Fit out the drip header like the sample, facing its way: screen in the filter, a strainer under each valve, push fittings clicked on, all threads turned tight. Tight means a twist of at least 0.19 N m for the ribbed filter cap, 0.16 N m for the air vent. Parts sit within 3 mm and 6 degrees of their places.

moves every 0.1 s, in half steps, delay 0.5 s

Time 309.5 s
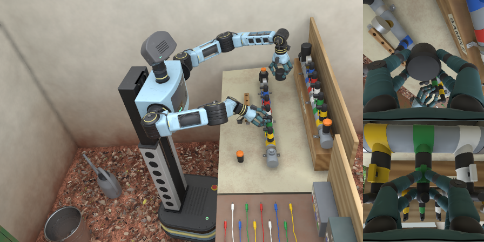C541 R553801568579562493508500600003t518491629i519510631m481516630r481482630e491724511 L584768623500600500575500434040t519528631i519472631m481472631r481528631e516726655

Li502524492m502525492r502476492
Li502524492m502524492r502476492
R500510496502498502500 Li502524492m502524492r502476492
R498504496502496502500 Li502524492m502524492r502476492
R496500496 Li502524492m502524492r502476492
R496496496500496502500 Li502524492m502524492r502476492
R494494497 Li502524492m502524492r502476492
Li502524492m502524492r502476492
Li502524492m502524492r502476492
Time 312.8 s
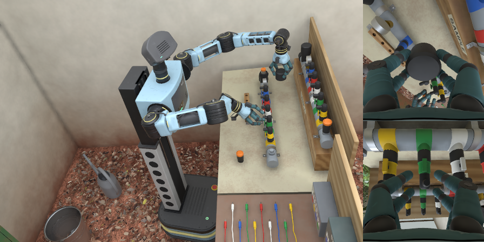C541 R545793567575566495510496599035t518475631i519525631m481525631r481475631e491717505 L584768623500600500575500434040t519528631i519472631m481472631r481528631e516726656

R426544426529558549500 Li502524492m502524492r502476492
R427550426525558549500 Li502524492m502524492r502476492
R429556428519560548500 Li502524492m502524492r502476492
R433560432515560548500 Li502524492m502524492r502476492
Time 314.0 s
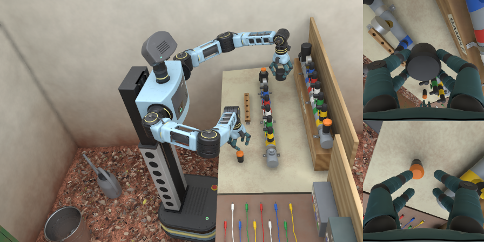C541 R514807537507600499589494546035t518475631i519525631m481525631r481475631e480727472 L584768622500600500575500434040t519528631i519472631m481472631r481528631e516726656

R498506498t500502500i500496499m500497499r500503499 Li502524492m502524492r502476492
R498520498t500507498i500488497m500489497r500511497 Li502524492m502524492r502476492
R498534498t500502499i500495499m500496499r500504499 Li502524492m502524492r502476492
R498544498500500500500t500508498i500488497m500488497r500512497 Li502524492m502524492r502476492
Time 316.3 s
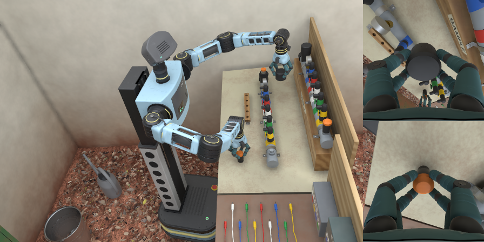C541 R512821535500600500592500539018t518484632i519518632m481517632r481483632e480735473 L584768622500600500575500434040t519528631i519472631m481472631r481528631e516726656

R498396500 L489504531500422500500i502524492m502524492r502476492
R498372500t500512495 L485506545500402500500i502524492m502524492r502476492
R498356500 L482508558500390500500i502524492m502524492r502476492
R498350500 L481510564500386500500i502524492m502524492r502476492
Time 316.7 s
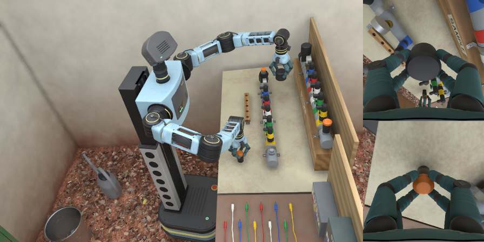C541 R512820535500600500592500539013t519486630i519515631m481514631r481485630e480735473 L584769623500600500576500435040t519528631i519472631m481472631r481528631e516726656

R496348500 L478512570502384500500i502524492m502524492r502476492
R498350498 L478512572502384500500i502524492m502524492r502476492
R496364498 L478514574502384500500i502524492m502524492r502476492
R498384498 L478514576500384500500i502524492m502524492r502476492
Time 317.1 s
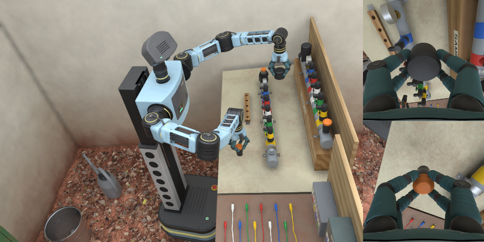C541 R512804535500600500592500539013t519486630i519515631m481514631r481485630e479728470 L583769628500600500596500472040t519528631i519472631m481472631r481528631e514726659

R496422500 L478516578500384500500i502524492m502524492r502476492
R498456500 L478516578500386500500i502524492m502524492r502476492
L478516578500386500500i502524492m502524492r502476492
R498494498 L478516578500384502500i502524492m502524492r502476492
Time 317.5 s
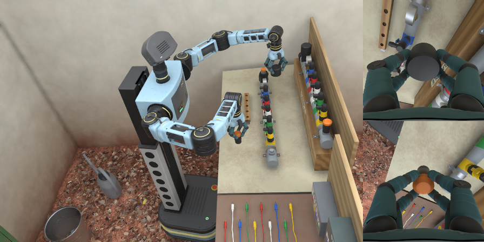C541 R513781535500600500592500539013t519486630i519515631m481514630r481485630e476718468 L580772639500600500594500535040t519528631i519472631m481472631r481528631e510728665

L476518576500384502500i502524492m502524492r502476492
L476518576502384500500i502524492m502524492r502476492
L478520574502384500500i502524492m502524492r502476492
L480522572502384500500i502524492m502524492r502476492
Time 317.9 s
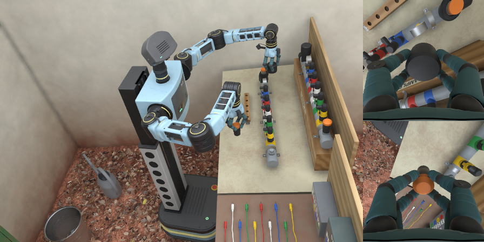C541 R512768535500600500592500539013t519486630i519515631m481514630r481485630e475712468 L577775652500600500554500584040t519528631i519472631m481472631r481528631e504728672

L481524568500384500500i502524492m502524492r502476492
L481526562500386500500i502524492m502524492r502476492
L485528549500396500500i502524492m502524492r502476492
L486526535500410500500i502524492m502524492r502476492
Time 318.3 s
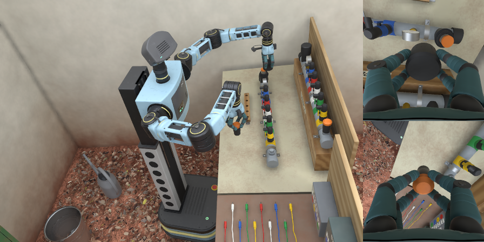C541 R513768535500600500592500539013t519486630i519515631m481514630r481485630e475712468 L574778664500600500493500600040t519528631i519472631m481472631r481528631e499729676

L492518519500438500500i502524492m502524492r502476492
Li502524492m502524492r502476492
L496502502t499485496i502524492m502524492r502476492
Li502524492m502524492r502476492
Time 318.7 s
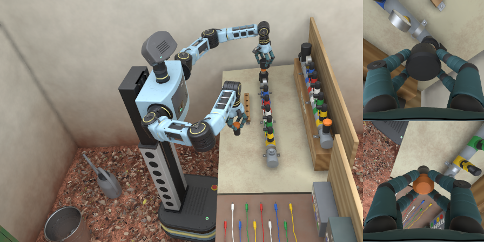C541 R513768535500600500592500539013t519486630i519515631m481514630r481485630e475712468 L571782675500600499435500576040t519528631i519472631m481472631r481528631e495730679

Li502524492m502524492r502476492
Li502524492m502525492r502476492
Rt499511495i501477489m501478489r501522489 L496502498502500498500i502524492m502525492r502476492
Ri501477489m501478489r501522489 L496508496504500496500i502524492m502525492r502476492
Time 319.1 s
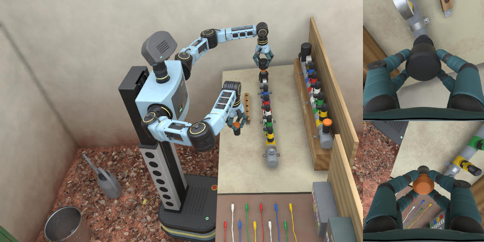C541 R513768535500600500592500539013t519486630i519515631m481514630r481485630e475712468 L570785679500600499414500551040t519528631i519472631m481472631r481528631e493730680

Ri501477489m501478489r501522489 L494516495504500496500i502524492m502524492r502476492
Ri501477489m501478489r501522489 L496522496i502524492m502524492r502476492
Ri501477489m501478489r501522489 L496524498i502524492m502525492r502476492
Ri501477489m501478489r501522489 L496524498i502524492m502525492r502476492
Ri501477489m501478489r501522489 L498524498i502524492m502525492r502476492
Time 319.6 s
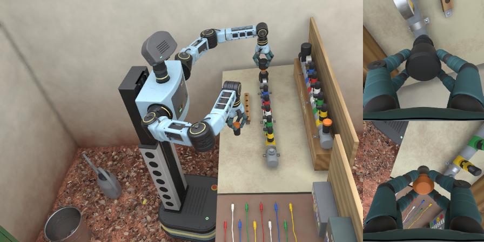C541 R513768535500600500592500539013t519486630i519515631m481514630r481485630e475712468 L570786679500600500413500550040t519528631i519472631m481472631r481528631e493730681

Ri501477489m501478489r501523489 L498524498i502524492m502524492r502476492
Ri501477489m501478489r501523489 L496526500i502524492m502524492r502476492e504498498
Rt499511496i501477489m501478489r501523489 L496526500i502524492m502525492r502476492
Ri502477489m502478489r502523489 L496520500i502524492m502525492r502476492
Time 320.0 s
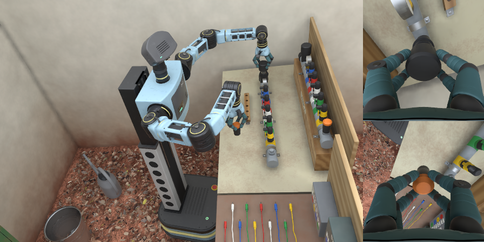C541 R512768535500600500592500539013t519486630i519515631m481514630r481485630e475712468 L570789678501600501413500550040t519528631i519472631m481472631r481528631e492731681

Ri502477489m502478489r502523489 Li502524492m502525492r502476492
Ri502478489m502478489r502523489 Li502524492m502524492r502476492
Ri502478489m502478489r502523489 Li502524493m502525492r502476492
Ri502478489m502478489r502523489 Li502524493m502525492r502476492
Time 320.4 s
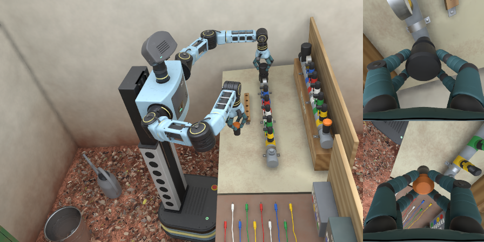C541 R513768535500600500592500539013t519486630i519515631m481514630r481485630e475712468 L570794678501600501413500550040t519528631i519472631m481472631r481528631e493731681

Ri502478489m502478489r502523489 Li502524493m502525492r502476492
R500502498i502478490m502478489r502523489 Li502524493m502525492r502476492
R521512492500502500500i502478490m502478489r502523489 Li502524493m502525492r502476492
R548526487500506500500i502478490m502478489r502523489 Li502524493m502525492r502476492
R578540482500510500500i502478489m502478489r502523489 Li502525492m502525491r502476492
R601554479500510500500i502478489m502478489r502523489e530524535 Li502525492m502525491r502476492
R611562474500512498500i502478490m502478489r502523489 Li502524492m502525491r502476492
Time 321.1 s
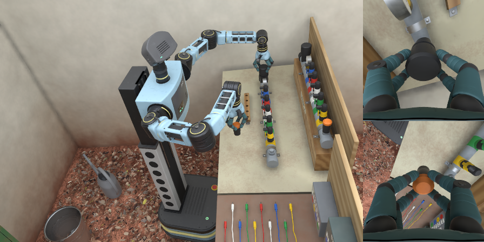C541 R513768535500600500592500539013t519485630i519515630m481514630r481485630e475712468 L570796678501600501413501550039t519528630i519472631m481472631r481528630e493731681

R616568472500510498500i502478490m502478489r502523489 Li502524493m502525492r502476492
R616572472500510496500i502478490m502478489r502523489 Li502524493m502525492r502476492
R611576474500510496500i502478489m502478489r502523489 Li502524492m502525491r502476492
R593578478498510496500i502478490m502478489r502523489 Li502524492m502525491r502476492
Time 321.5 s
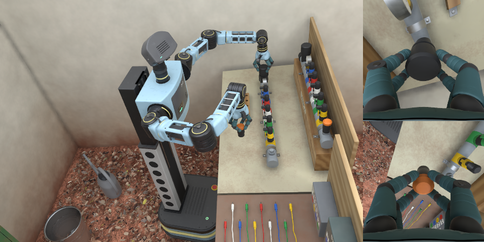C541 R519772534499600500593501537013t519485630i519515630m481514630r481485630e477714470 L570796678501600501413501550039t519528630i519472631m481472631r481528630e493731681

R572572482498508496500i502478490m502478489r502523489 Li502524492m502525491r502476492
R541550488500506498500i502478490m502478489r502523489 Li502524493m502525492r502476492
R521528494i502478490m502478489r502523489 Li502524493m502525492r502476492
Ri502478490m502478489r502523489 Li502524493m502525492r502476492
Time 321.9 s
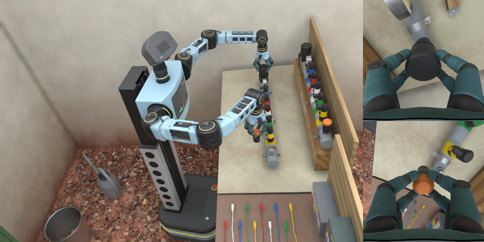C541 R537782530498600500595501531013t519485630i519515630m481514630r481485630e483719477 L570796678501600501413501550039t519528630i519472631m481472631r481528630e493731681

R500502498i502478490m502478489r502523489 Li502524492m502525491r502476492
Ri502478490m502478489r502523489 Li502524492m502525491r502476492
R496498500500500498500i502478490m502478489r502523489 Li502524492m502525491r502476492
Ri502478490m502478489r502523489 Li502524493m502525492r502476492
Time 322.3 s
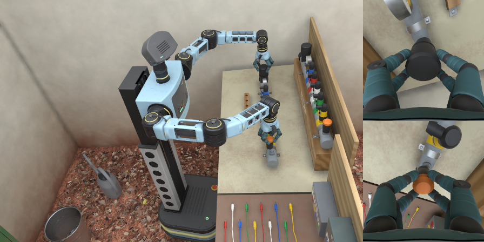C541 R551793527499600500596501527013t519485630i519515630m481514630r481485630e487726486 L570796678501600501413501550039t519528630i519472631m481472631r481528630e493731681

Ri502478490m502478489r502523489 Li502524493m502525492r502476492
Ri502478490m502478489r502523489 Li502524492m502525491r502476492
R498502498498500500500i502478490m502478489r502523489 Li502524492m502525491r502476492
R498508498496500498500i502478490m502478489r502523489 Li502524492m502525491r502476492
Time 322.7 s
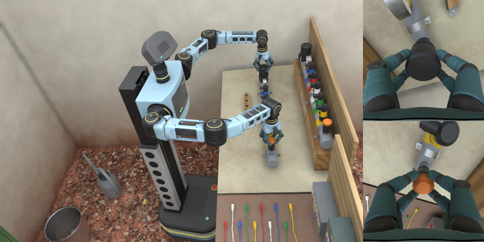C541 R552795527499600500597501526013t519485630i519515630m481514630r481485630e487727487 L570796678501600501413501550039t519528630i519472631m481472631r481528630e493731681

R498514500i502478490m502478489r502523489 Li502524493m502525492r502476492
R498518500i502478490m502478489r502523489 Li502524493m502525492r502476492
R498520500i502478490m502478489r502523489 Li502524492m502525491r502476492
R498520500i502478489m502478489r502523488 Li502524492m502525491r502476492
R496516500i502478489m502478489r502523488 Li502524492m502525491r502476492
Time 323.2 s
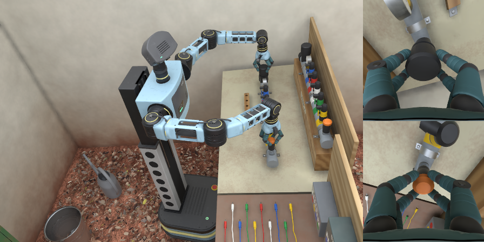C541 R552795527500600500597500526013t519485630i519515630m481514630r481485630e487727487 L570796678501600501413501550039t519528630i519472631m481472631r481528630e493731681

Ri502478490m502478489r502523489 Li502524492m502525491r502476492
Ri502478490m502478489r502523489 Li502524492m502525491r502476492
Ri502478490m502478489r502523488 Li502524492m502525491r502476492
Ri502478490m502478489r502523488 Li502524492m502525491r502476492
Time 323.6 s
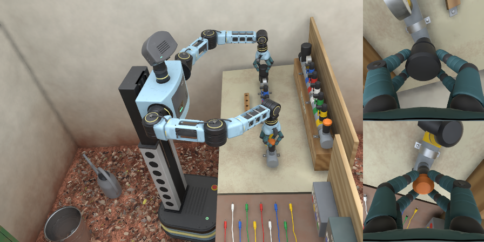C541 R552798527501600499597500526013t519485630i519515630m481514630r481485630e488728487 L570796678501600501413501550039t519528630i519472631m481472631r481528630e493731681

Ri502478490m502478489r502523488 Li502524492m502525491r502476492
R498502498500508500500i502478490m502478489r502523489 L498498498500508498500i502524492m502525491r502476492
R498502498500548500500i502478490m502478489r502523489 L498498500500548500500i502524492m502525491r501476492
R496502498500596500500i502478490m502478489r502523489 L498500500500596500500i502524492m501525491r501476492
R496502498500632500500i502478490m502478489r502523488 L498500500502632500500i501525492m501525491r501476492
R496502498500650500500i502478490m502478489r502523488 L498500500502650500500i501524492m501525491r501476492
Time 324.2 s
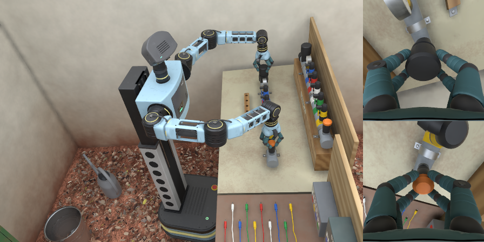C541 R552800527501600499597500526013t519485630i519514630m481514630r481485630e488729488 L570796678501600501413501550039t519527630i519472631m481472631r481528630e493731681

R496502498500656500500i502478490m502478489r502523489 L498500500502656500500i501524493m501525492r501476492
R496502498500658498500i502478490m502478489r502523489 L498500500502658500500i501524493m501525492r501476492
R496502498500660498500i502478490m502478489r502523489 L498500500502658500500i501524492m501525492r501476492
R496502500500660498500i502478490m502478489r502523489 L498500498502658500500i501524492m501525492r501476492
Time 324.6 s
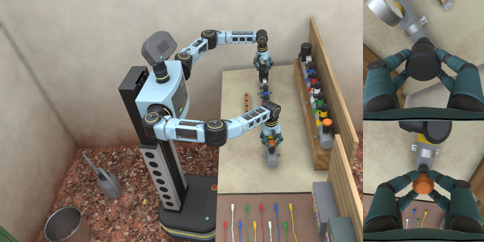C541 R552800527500600499600500497013t519485630i519514630m481514630r481485630e488729488 L570796678501600500432501573039t519528630i519472631m481472631r481528630e493731681

R496502500500660498500i502478490m502478489r502523489e504494504 L498500498502658500500i501524492m501525492r501476492
R496502500500660498500i502478490m502478489r502523489 L498500498502658500500i501524493m501525492r501476492e504500496
R496502500500660500500i502478490m502478489r502523489 L498500498502658500500i501524493m501525492r501476492
R496502500500660500500i502478490m502478489r502523489 L498500498502658500500i501524493m501525492r501476492
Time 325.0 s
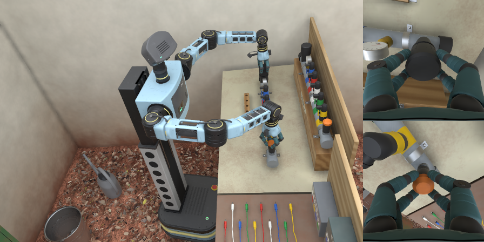C541 R552800527500600499564500423013t519485630i519514630m481514630r481485630e488729488 L570796678501600500510500599039t519528630i519472631m481472631r481528630e493731680

R496502500500660500500i502478490m502478489r502523489 L498500500502660500500i501524493m501525492r501476492
R496502500500660500500i502478490m502478489r502523489 L498500500502660500500i501524492m501525491r501476492
R496502500500660500500i502478490m502478489r502523489 L498500500500660500500i501524492m501525492r501476492
R498502500500660500500i502478490m502478489r502523489 L498500500500658500500i501524492m501525492r501476492
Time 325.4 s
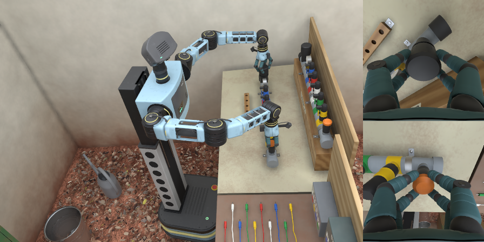C541 R552800527500600500482500402013t519485630i519515630m481514630r481485630e488728488 L570796678500600500583500556039t519528630i519472631m481472631r481528631e494732680

R498502500500660500500i502478490m502478489r502523488 L498500500500658500500i501524492m501525492r501476492
R498502498500660500500i502478490m502478489r502523488 L498500500500658498500i501524493m501525492r501476492
R496502498500660500500i503478490m502478489r502523489 L498500500500658500500i501524493m501525492r501476492
R496502498500660500500i503478490m502478489r502523489 L498500500500658500500i501524493m501525492r501476492
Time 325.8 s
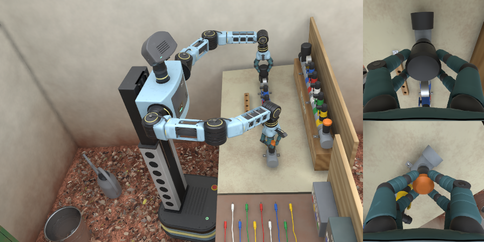C541 R552800527500600500413500451013t519485630i519514630m481514630r481485630e488727488 L570796678500600501596500472039t519528630i519472631m481472631r481528630e494732680

R498502498500660500500i503478490m503478489r502523489 L498500500500658500500i501524493m501525492r501476492
R498502498500660500500i503478490m503478489r502523489 L498500500500660500500i501524493m501525492r501476492e504494498
R496502498500658500500t499511496i503478490m503478489r503523489 L498500500500660500500i501524493m501525492r501476492
R496502498500660500500i503478490m503478489r503523489e505490511 L498500500500658500500i501524493m501525492r501476492
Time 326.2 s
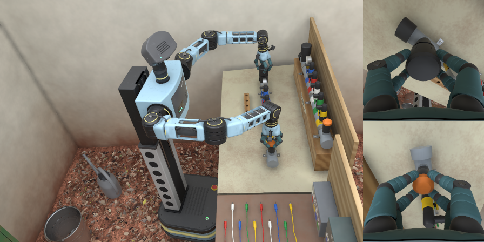C541 R552800527500600500406500535013t519485630i519514630m481514630r481485630e488727488 L570796678500600500540500408039t519528630i519472631m481472631r481528630e494732680

R496502498500660500500i503478490m503478489r503523488 L498500500500658500500i501524493m501525492r501476492
R496500498500652500500i503478490m503478489r503523488 L498500500500650500500i501524493m501525492r501476492
R496500498500610500500i503478490m503478489r503523489 L498498500502610500500i501524492m501525492r501476492
R496500498500564500500i503478490m503478489r503523489 L498498500502564500500i501524492m501525492r501476492
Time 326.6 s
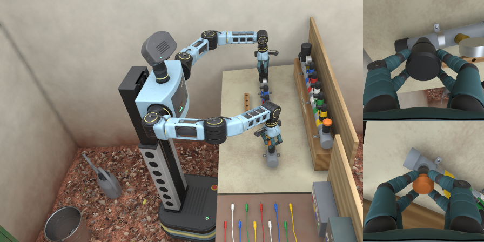C541 R552800527500600500467500594013t519485630i519514630m481514630r481485630e488726488 L570797678500600500455500410039t519528630i519472631m481472631r481528630e494732680

Ri503478490m503478489r503523489 Li501524493m501525492r501476492
Ri503478490m503478489r503523489 Li501524493m501525492r501476492
Ri503478490m503478489r503523489 Li501524493m501525492r501476492
Ri503478490m503478489r503523489 Li501524492m501525492r501476492
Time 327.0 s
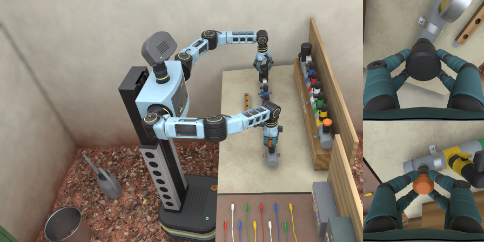C541 R552800527500600500548500587013t518485630i519514630m481514630r481485630e488724489 L570797678500600500403500474040t519528630i519472631m481472631r481528630e494732680

Ri503478490m503478489r503523489 Li501524492m501525492r501476492
Rt500506498i501489495m501488495r501512495 Lt500493499i501513497m501513497r501488497
Rt500499500i500499500m500499500r500499500 L498496500t500501500i500500501m500500501r500501500
R496498498t500498500i500502500m500502500r500498500 Lt500502500i500498500m500498500r500502500
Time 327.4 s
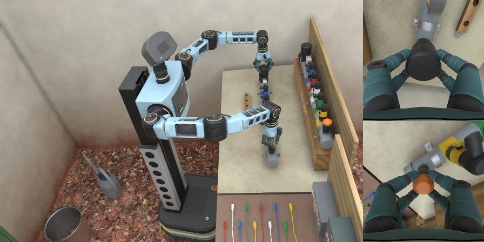C541 R552800527500600500564500577013t518485630i519515630m481514630r481485630e488724489 L570797678500600501400500493040t519528630i519472631m481472631r481528631e493732680

Rt500496500i500504500m500504500r500496500 Lt500504500i500496500m500496500r500503500
Rt500494500i500506500m500506500r500495500 Lt500506500i500493499m500493499r500506500
Rt500493501i500507500m500507500r500494500 Lt500507500i500493499r500507500
R498498500500476500500t500496501 L496498498500474500500t500504500i500496500m500496500r500505500
R498498500500432500500i500502500m500502500 L496498498500430500500r500502500
R498500500500390500500 L496498498500388500500
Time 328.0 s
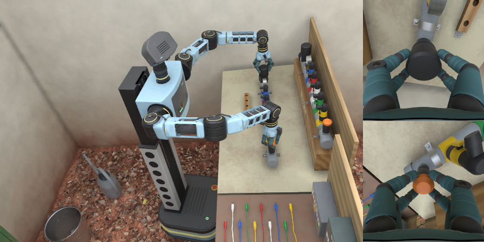C541 R552800527500600500564500577017t519483630i519517631m481517631r481483630e488723489 L570797678500600501400500493044t519530631i519470631m481470631r481530631e493732680

R496500500500364500500 L498498498500364500500t500499500
R496498498500354502500 L498498498500354498500
R496498498500350502500 L498498498500350498500
R496498500500350502500 L496498498500348498500e504494498
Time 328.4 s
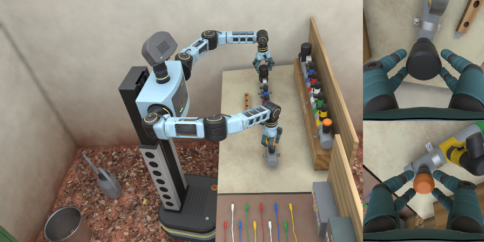C541 R552800527500600500559500581031t519477631i519523631m481523631r481477630e488723489 L570796678500600501401500486057t519537631i519464631m481464631r481536631e493732680

R496500500502350500500 L496498498500348498500
R498500498502350500500 L496496498500348498500
R498500498502348500500 L496498498498348498500
R496500498500348500500 L498498500498348498500
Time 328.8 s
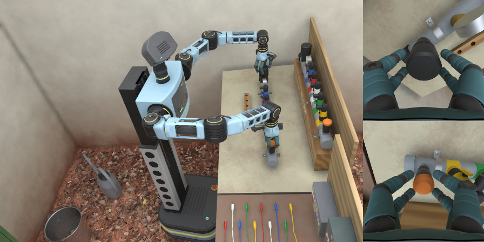C541 R552800527500600499491501600031t519477631i519523631m481523631r481477630e488725489 L570796678500600501435500424056t519536631i519463631m481464631r481536631e494732680

R496498500500348500500 L498498500500348500500
R496498500500350498500 L498498500500348500500
R498498500502350500500 L496498498500348500500
R498498498502350500500 L496498498500348500500
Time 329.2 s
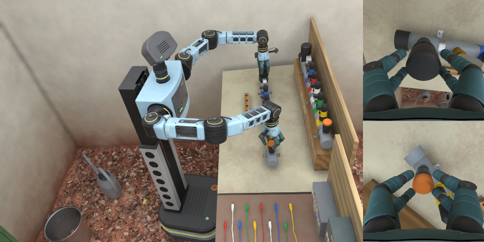C541 R552800527500600500420500561031t519477631i519523631m481523631r481477630e488726488 L570796678500600501513501401056t519536631i519463631m481464631r481536631e494731680

R498498498500350500500 L496498498500348500500
R496500498500348500500 L498498498500348500500
R496500498500348500500 L498498498500348498500
R496500498502348500500 L498498498500348498500
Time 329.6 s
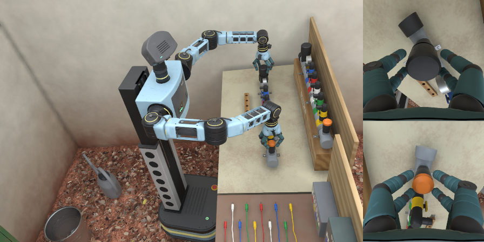C541 R552800527500600500402500482031t519477631i519523631m481523631r481477630e488727488 L570796678500600500583500444056t519536631i519463631m481464631r481536631e494731680

R498498500502350500500 L496496500500348498500
R496498500502350500500 L496498500500348500500
R496498500502350500500 L496498500500348500500e506496497
R496500498502350500500 L498498498500348500500
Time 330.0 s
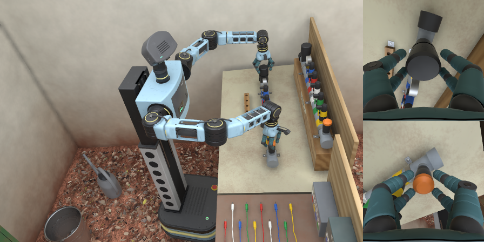C541 R552800527499600499448499415031t519477631i519523631m481523631r481477630e488728488 L570797678500600500597500524056t519536631i519463631m481464631r481536631e494732680

R498500498500350500500 L498496498500348498500
R498498498500348500500 L496498498498348498500
R498498500500348500500 L496498500498348498500
R496498500502348500500 L496498500498348500500
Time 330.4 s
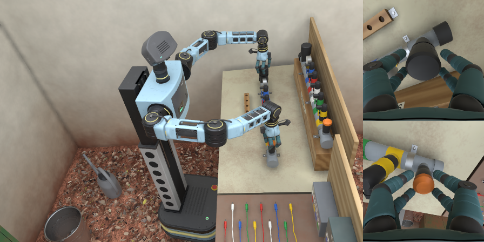C541 R552800527499600500528500404031t519477631i519523631m481523631r481477630e488729488 L570796678500600501547499588056t519536631i519463631m481464631r481536631e493732680

R496500500502350500500 L498498500498348500500
R496500498502374500500 L498498498500374500500
R498498498500418500500 L496498498500418500500
hold
